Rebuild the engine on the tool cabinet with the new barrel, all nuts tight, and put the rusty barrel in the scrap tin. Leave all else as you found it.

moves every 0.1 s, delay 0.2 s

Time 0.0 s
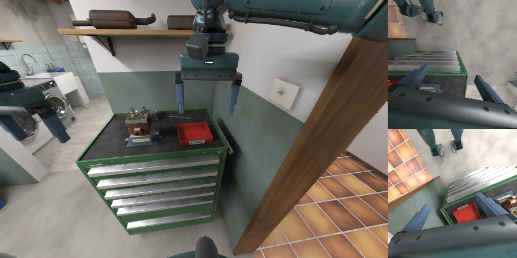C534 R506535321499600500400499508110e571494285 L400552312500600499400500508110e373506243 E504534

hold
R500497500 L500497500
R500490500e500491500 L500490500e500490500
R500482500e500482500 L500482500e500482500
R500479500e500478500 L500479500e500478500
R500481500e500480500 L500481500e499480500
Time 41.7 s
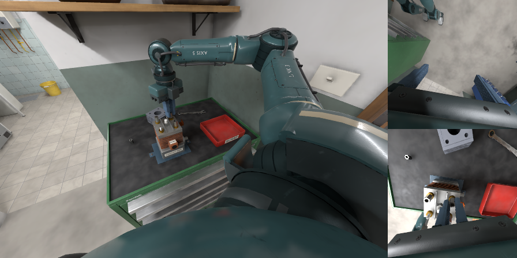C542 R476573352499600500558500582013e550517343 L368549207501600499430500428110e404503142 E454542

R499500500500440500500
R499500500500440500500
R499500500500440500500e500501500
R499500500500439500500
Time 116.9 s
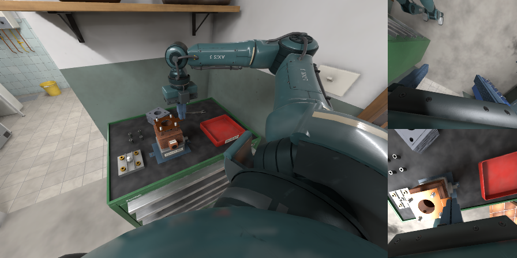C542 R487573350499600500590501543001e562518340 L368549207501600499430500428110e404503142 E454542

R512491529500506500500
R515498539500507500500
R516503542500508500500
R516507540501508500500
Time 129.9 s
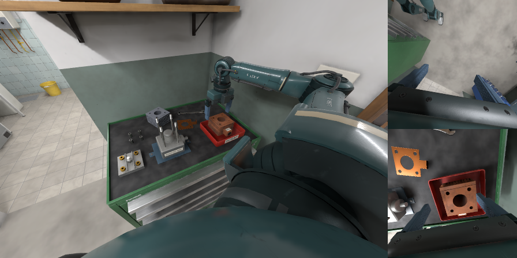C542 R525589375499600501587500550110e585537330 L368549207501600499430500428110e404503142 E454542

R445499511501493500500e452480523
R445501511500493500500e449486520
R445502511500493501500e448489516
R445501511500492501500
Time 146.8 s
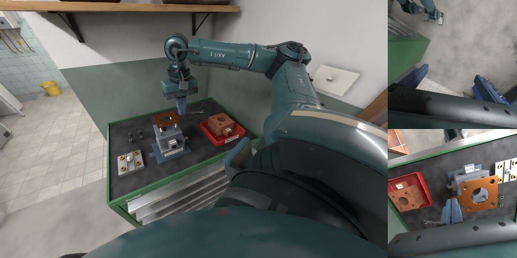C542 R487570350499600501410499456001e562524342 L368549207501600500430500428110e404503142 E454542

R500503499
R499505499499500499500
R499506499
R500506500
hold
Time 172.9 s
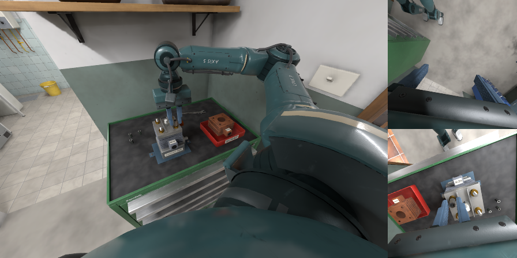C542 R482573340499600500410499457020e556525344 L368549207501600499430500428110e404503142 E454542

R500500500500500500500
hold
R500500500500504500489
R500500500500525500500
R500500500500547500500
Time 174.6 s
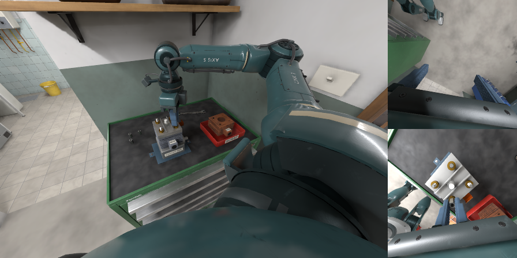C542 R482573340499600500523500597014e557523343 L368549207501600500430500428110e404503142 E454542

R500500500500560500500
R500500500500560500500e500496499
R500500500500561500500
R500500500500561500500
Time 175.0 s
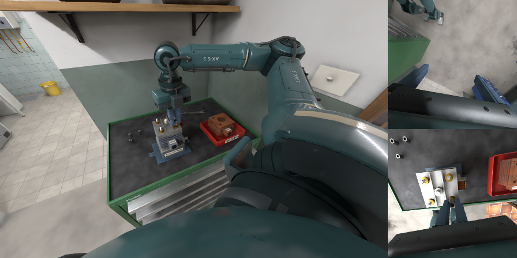C542 R482573340499600500590501543014e557521343 L368549207501600500430500428110e404503142 E454542

R500500500500560500500
R500500500500560500500e499495499
R500500500500560500500
R500500500500552500510
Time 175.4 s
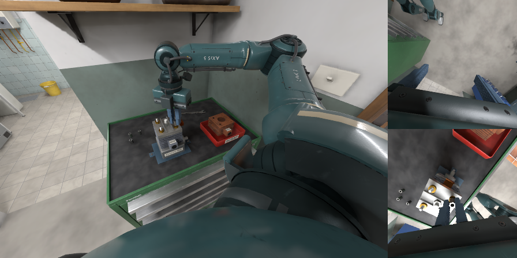C542 R482573340499600500590501456014e557520343 L368549207501600499430500428110e404503142 E454542

R500500500500510500506
R500500500500466500500e499500500
R500500500500444500500
R500500500500440500500
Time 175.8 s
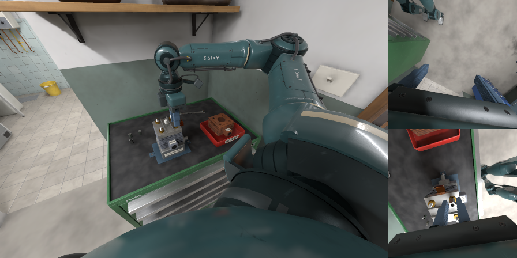C542 R482573340499600500550501413020e557519343 L368549207501600499430500428110e404503142 E454542

R500500500500440500500
R500500500500440500500e499500500
R500500500500439500500
R500500500500439500500
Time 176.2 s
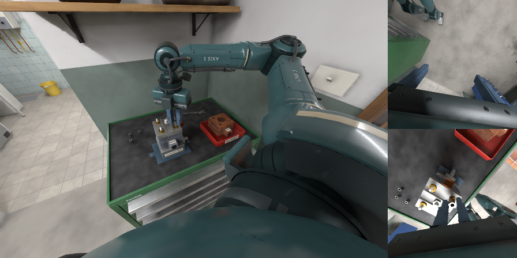C542 R482573340499600500598501481020e557521343 L368549207501600500430500428110e404503142 E454542

R500500500500440500500
R500500500500440500500e500500500
R500500500500439500500
R500500500500440500500
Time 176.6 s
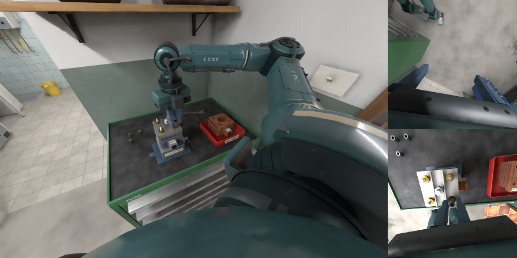C542 R482573340499600500576500565020e557522343 L368549207501600500430500428110e404503142 E454542

R500500500500440500500
R500500500500440500500
R500500500500440500500e500501500
R500500500500440500500
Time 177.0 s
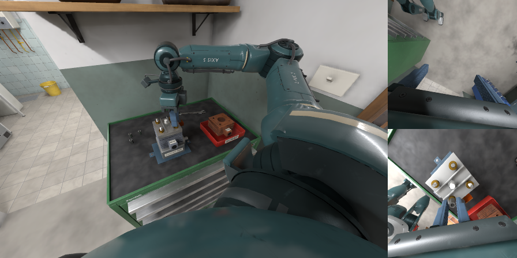C542 R482573340499600500497500600020e557523343 L368549207501600500430500428110e404503142 E454542

R500500500499440500500
R500500500499440500500e500500500
R500500500500439500500
R500500500500439500500
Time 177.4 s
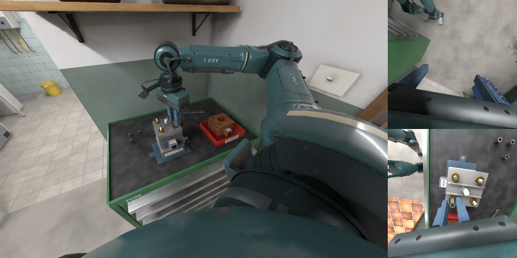C542 R482573340499600500414499551020e557524344 L368549207501600500430500428110e404503142 E454542

R500501500500440500500
R500500500500440500500
R500500500500440500500e500499500
R500500500500444500500
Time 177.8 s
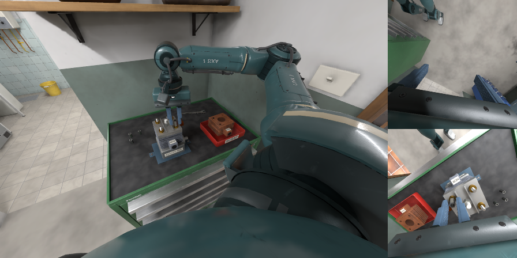C542 R482573340499600500403499475020e556525344 L368549207501600500430500428110e404503142 E454542

R500499500500464500500
R500500500
hold
hold
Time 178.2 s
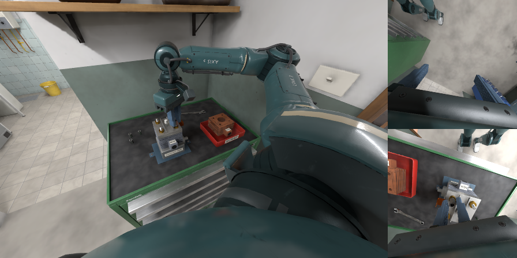C542 R482573340499600500446500416020e556525344 L368549207501600500430500428110e404503142 E454542

R500500500500525500489
R500500500500550500500
R500500500500559500500
R500500500500560500500e500495499
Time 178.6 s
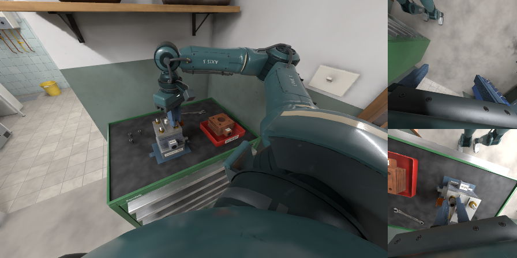C542 R482573340499600500436500423014e556526344 L368549207501600500430500428110e404503142 E454542

R500500500500561500495
R500500500500560500500
R500500500500560500500
R500500500500560500500e500496499
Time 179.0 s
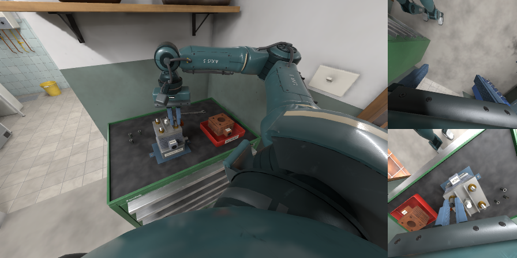C542 R482573340499600500400499501013e557525344 L368549207501600500430500428110e404503142 E454542

R500500500500561500500
R500500500500561500500
R500500500500560499500
R500500500500560499500e499494499
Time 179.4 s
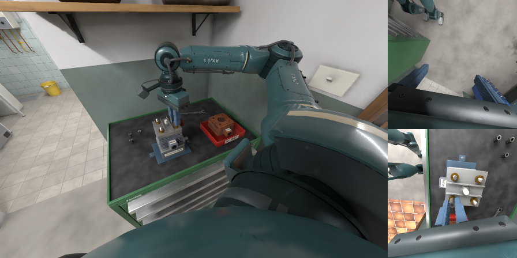C542 R482573340499600500438499579013e557524343 L368549207501600500430500428110e404503142 E454542

R500500500500561500500
R500500500500560500500
R500500500500560500500
R500500500500561500500
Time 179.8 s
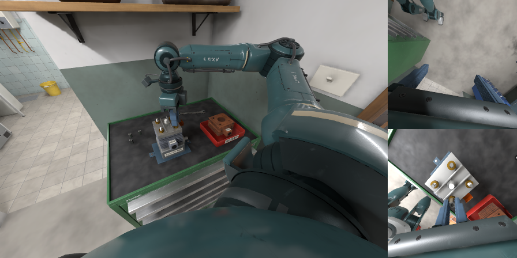C542 R482573340499600500523500597013e557522343 L368549207501600500430500428110e404503142 E454542

R500500500500561500500e500495499
R500500500500560500500
R500500500500560500500
R500500500500560499500
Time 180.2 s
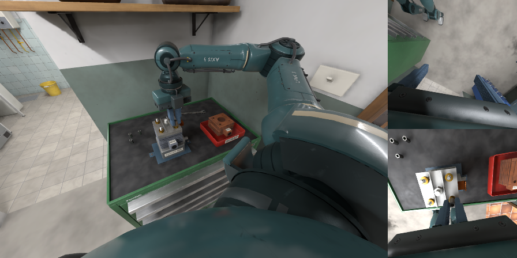C542 R482573340499600500590501543013e557521343 L368549207501600499430500428110e404503142 E454542

R500500500500561499500e499495499
R500500500500561500500
R500500500500560500500
R500500500500552500510
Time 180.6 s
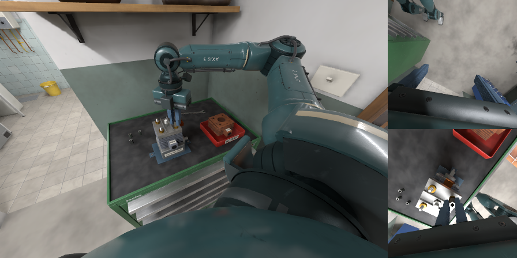C542 R482573340499600500590501456013e557520343 L368549207501600499430500428110e404503142 E454542

R500500500500512500507e500496499
R500500500500469500500
R500500500500448500500
R500500500500444500500
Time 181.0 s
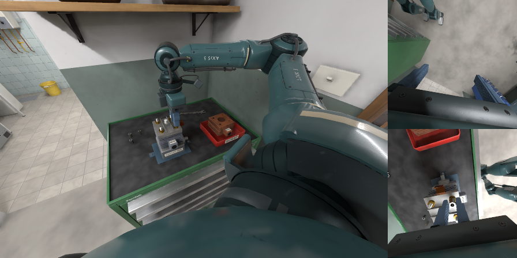C542 R482573340499600500549501413020e557519342 L368549207501600500430500428110e404503142 E454542

R500500500500444500500
R500500500500444500500e500500500
R500500500500444500500
R500500500500443500500
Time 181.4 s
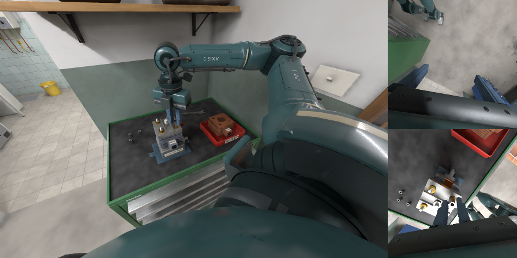C542 R482573340499600500597501474020e557521343 L368549207501600499430500428110e404503142 E454542

R500501500500444500500
R500500500500444500500e500500500
R500500500500444500500
R500500500500444500500
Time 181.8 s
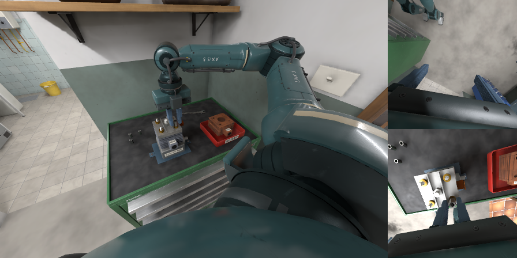C542 R482573340499600500584500554020e556522343 L368549207501600500430500428110e404503142 E454542

R500500500500443500500
R500500500500443500500
R500500500499444500500e500500500
R500500500499444500500
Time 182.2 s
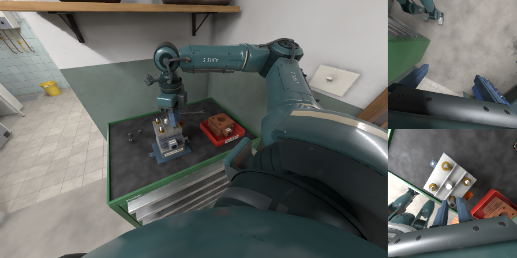C542 R482573340500600501516500599020e556523343 L368549207501600500430500428110e404503142 E454542

R500500500500444500500
R500500500500444500500
R500500500500444500500e501501500
R500500500500443500500
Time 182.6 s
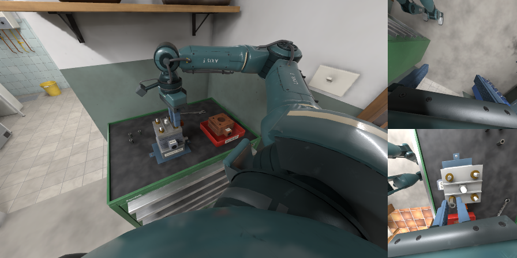C542 R482573340500600500438499578020e556524344 L368549207501600499430500428110e404503142 E454542

R500500500500443500500
R500500500499447500500
R500500500499467500500
R500500500500488500500
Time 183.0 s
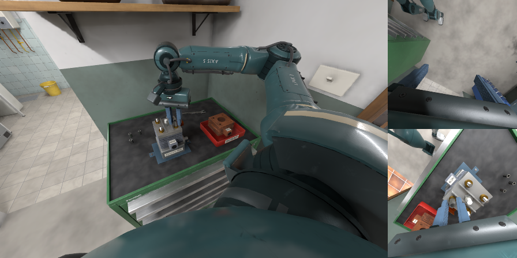C542 R482573340499600501400499506020e556525344 L368549207501600500430500428110e404503142 E454542

hold
hold
R500500500500524500480e500495499
R500500500500547500500
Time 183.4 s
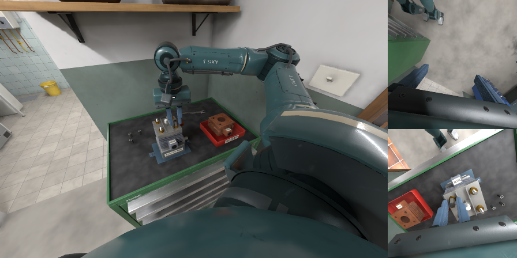C542 R482573340499600500403499476020e556525344 L368549207501600500430500428110e404503142 E454542

R500500500500556500500
R500500500500556500500
R500500500500556500500e500496499
R500500500500557500500
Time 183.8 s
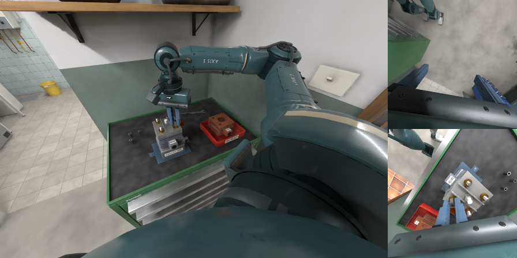C542 R482573340499600500405499530013e556524344 L368549207501600499430500428110e404503142 E454542

R500500500500556500500
R500500500500556500500
R500500500500557500500e500495499
R500500500500557500500
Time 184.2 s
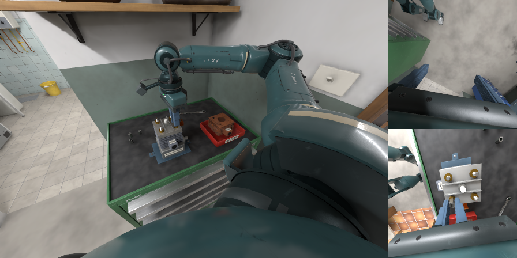C542 R482573340499600500458500591013e557523343 L368549207501600500430500428110e404503142 E454542

R500499500500556500500
R500499500500556499500
R500499500500556499500
R500499500500555500500e500495499
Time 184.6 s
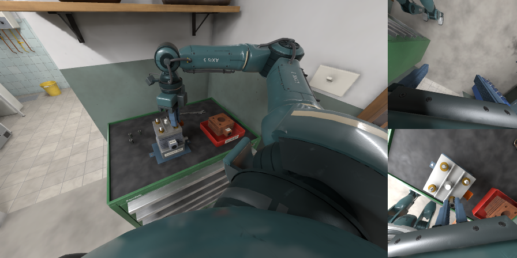C542 R482573340499600500540500592013e557522343 L368549207501600499430500428110e404503142 E454542

R500499500500548500500
R500499500500540500500
R500499500500536500500
R500499500500535500500
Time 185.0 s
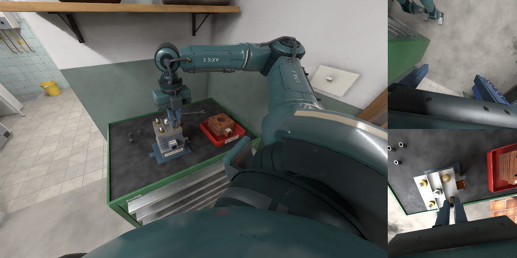C542 R482574340499600500593501537013e557521343 L368549207501600499430500428110e404503141 E454542

R500499500500535500500
R500499500500535499500e499495499
R500499500500536499500
R500499499500535500500
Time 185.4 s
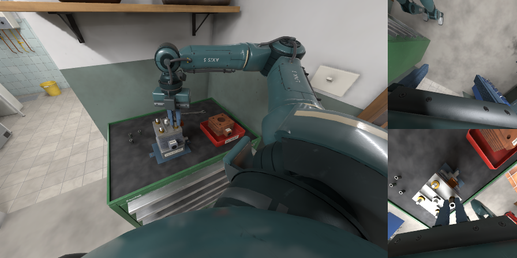C542 R482574340499600500599501485013e557521343 L368549207501600499430500428110e404503141 E454542

R500499499500535500500
R500499500500533500500
R500499500500521500500
R500500500500491500500
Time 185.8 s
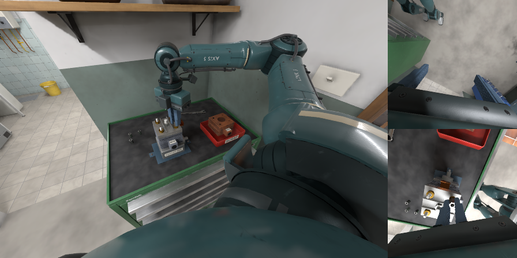C542 R482573340499600500578501438012e557520342 L368549207501600499430500428110e404503141 E454542

hold
hold
R500500500500499500500
hold
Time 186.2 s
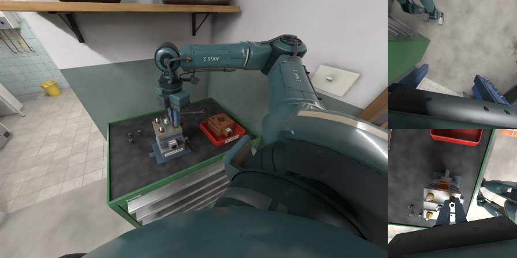C542 R482573340499600500575501434012e557520343 L368549207501600500430500428110e404503142 E454542

R500500500500505500500
R500500500500519500500
R500500500500527500500
R500500500500519500500
hold
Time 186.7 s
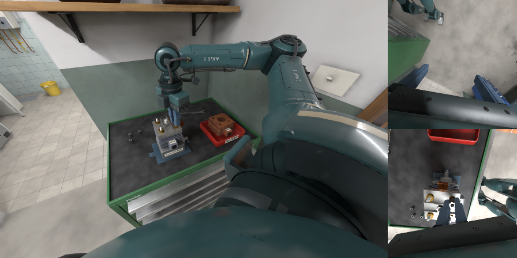C542 R482573340499600500568501427012e557520343 L368549207501600499430500428110e404503142 E454542

hold
R500500500500502500510
hold
hold
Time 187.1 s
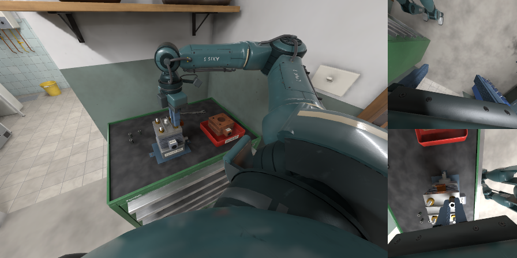C542 R482573340499600500556501417012e557520343 L368549207501600499430500428110e404503142 E454542

hold
hold
hold
R497491501500496500500
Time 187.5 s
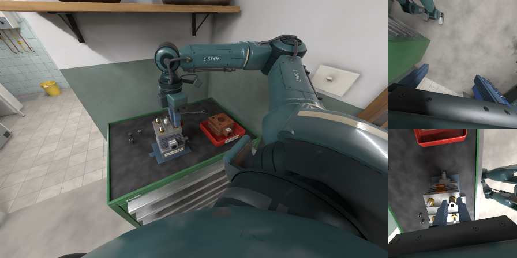C542 R482573340499600500555501416022e557520343 L368549207501600500430500428110e404503142 E454542

R492484503500491500500
R482486506500481500500e481489502
R470493510500469500500e471489504
R460499514500458500500e460492505
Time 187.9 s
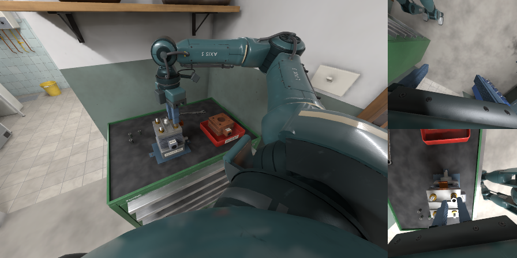C542 R479569341499600500563501422022e555519343 L368549207501600500430500428110e404503142 E454542

R454502516500451500500
R453503516501449500500
R455504516501451501500
R462512514500458501500
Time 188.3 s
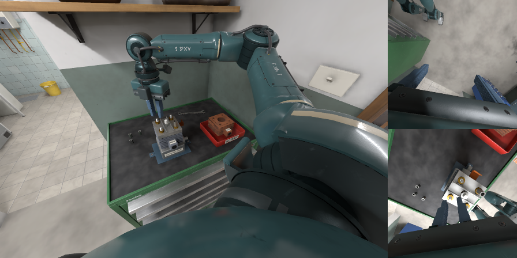C542 R462569347500600500597500475022e539516345 L368549207501600499430500428110e404503141 E454542

R467521511500464500500
R468531511500465500500
R466537512500463501500
R465540513501462501500
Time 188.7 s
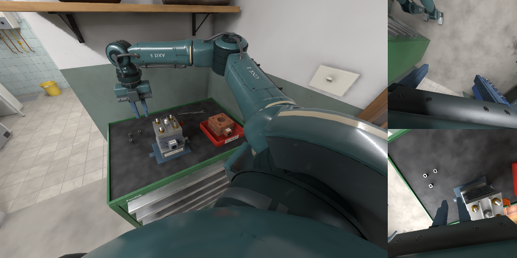C542 R446575352500600500594500535022e522519345 L368549207501600499430500428110e404503142 E454542

R465540513501462501500
R465540513500462501500
R467538512500463501500
R473531510501471500500
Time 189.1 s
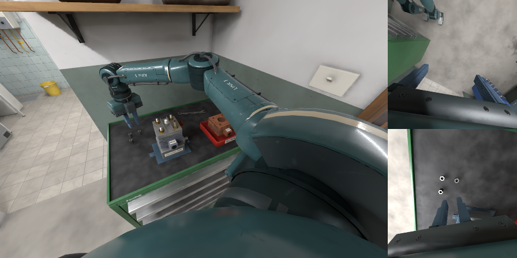C542 R431592358500600500561500579022e506529342 L368549207501600499430500428110e404503142 E454542

R481522507501479500500
R490511504501489501500
hold
hold
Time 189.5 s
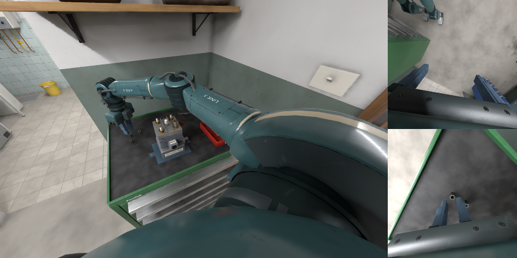C542 R421604361500600500526500597022e490539334 L368549207501600499430500428110e404503142 E454542

R500499501500500500500
R500500500
hold
hold
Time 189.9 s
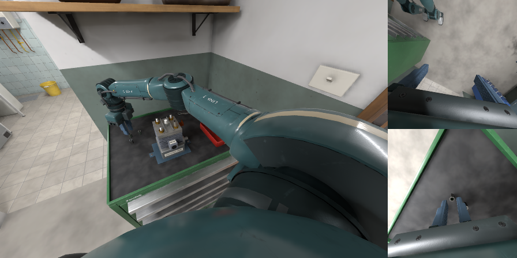C542 R420604362500600500525500597022e489540333 L368549207501600499430500428110e404503142 E454542

R500507501500499500500
R499513501500498500500
R499515500500498500500
R500513500
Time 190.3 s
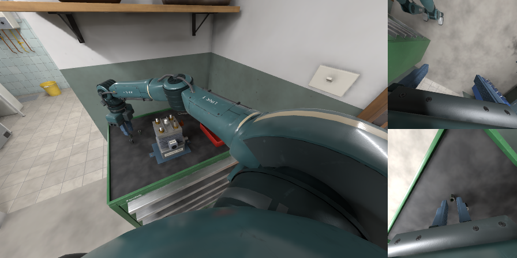C542 R420606362500600500524500597022e489540333 L368549207501600500430500428110e404503142 E454542

R500508500
hold
hold
R500500500500500500478
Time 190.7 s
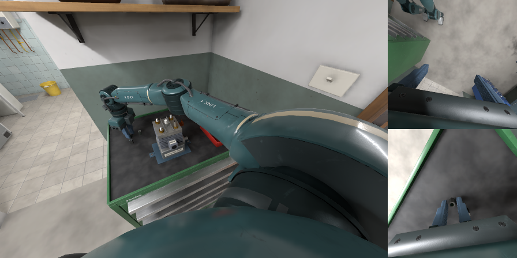C542 R420611362500600500523500597022e488543332 L368549207501600499430500428110e404503142 E454542

hold
hold
hold
hold
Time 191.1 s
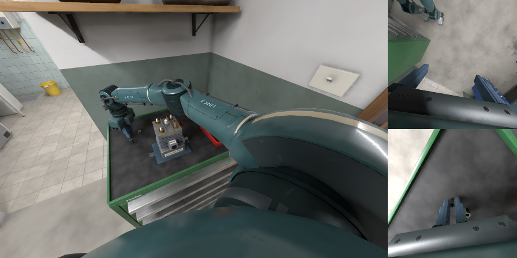C542 R420611362500600500523500597012e488543332 L368549207501600500430500428110e404503142 E454542

hold
R500489499
R502477499500497500500
R509469497500485500500
R518468494500471500500
R526465492500460500500e535473519
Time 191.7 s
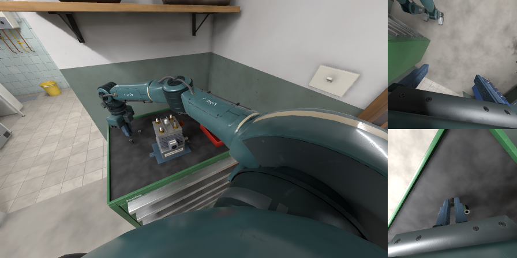C542 R420606361500600500521500598012e490540333 L368549207501600499430500428110e404503141 E454542

R531463490499453500500e538476518
R532463488499451499500e537480514
R531462489500450499500e535480510
R532462489499449499500
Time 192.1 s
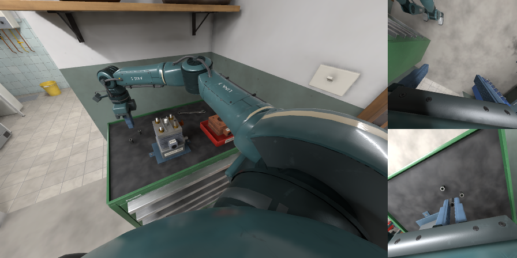C542 R430591358499600501467499594012e504530341 L368549207501600500430500428110e404503142 E454542

R532462489499449499500
R532463489499449499500
R531466489500450499500
R531474489500450500500
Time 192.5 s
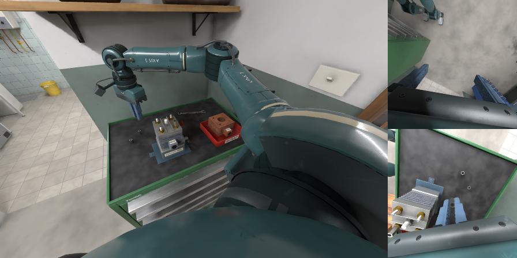C542 R444574353499600501411499546012e519523345 L368549207501600500430500428110e404503142 E454542

R530485489499451499500
R526498491499458499500
R520507493500468499500e519503501
R512512496500481500500
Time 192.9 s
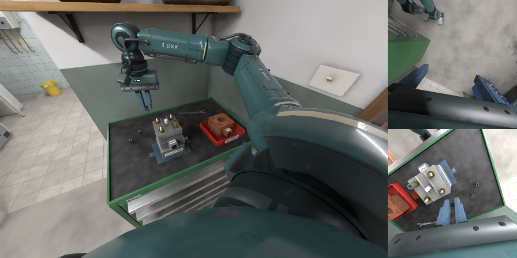C542 R457563348499600501403499474012e532521346 L368549207501600500430500428110e404503142 E454542

R504513498499491500500
R501510500
hold
R500500500
